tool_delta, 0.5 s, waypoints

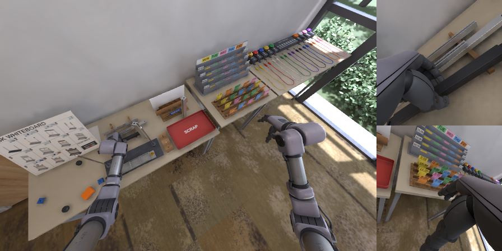R 400 599 277, 0 100 0, 0 0 100, 96, tips 15 -12 123, 26 105 124, 5 106 125, -16 106 122, -40 102 103. L -480 855 310, -2 100 4, 49 4 -87, 27, tips 15 -26 125, 22 -69 125, 5 -69 125, -11 -40 66, -27 -38 60. Base. Head 0 63. Camera 885, 0 89 45, 100 0 0

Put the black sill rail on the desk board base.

R500500500t500500500 L500500500500500500475t502475493i499514497m500513497r500500497l500500497 B500500500
